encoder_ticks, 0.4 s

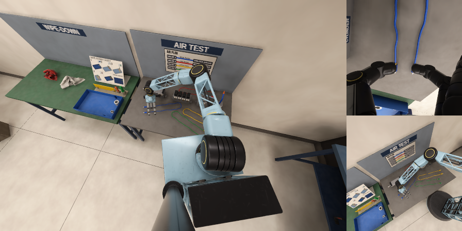R joints 10 97 60 80 -89 53 -113, 710 343 89, -1 12 -99, -100 -5 1, 31, tips 0 -29 158, 30 123 158, 0 26 160, -30 123 159. Torso joints 901. Camera 3 197 1182, 45 -6 -89, -13 -99 0
2165,3157,2725,2954,1035,2648,768,31,0,-29,158,30,123,158,0,26,160,-30,123,159,901

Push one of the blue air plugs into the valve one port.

2102,3222,2782,2798,1110,2654,668,31,0,-28,158,30,125,157,0,26,160,-30,126,156,902
